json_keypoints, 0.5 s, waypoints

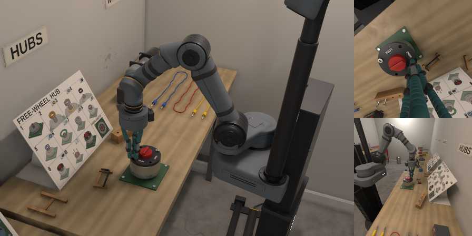R 432 240 109, 0 0 -100, -34 94 0, 12. Base. Camera -206 1168 1013, 38 -75 -55, -87 -49 7
{"arm": {"points": [432.5, 240.6, 228.7, 437.6, 225.4, 108.7, 426.9, 255.3, 108.6]}, "base": [0.0, 0.0, 0.000]}

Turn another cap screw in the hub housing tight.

{"arm": {"points": [432.7, 240.4, 230.7, 440.5, 218.3, 110.7, 424.4, 262.3, 110.7]}, "base": [-0.1, 0.4, 0.000]}
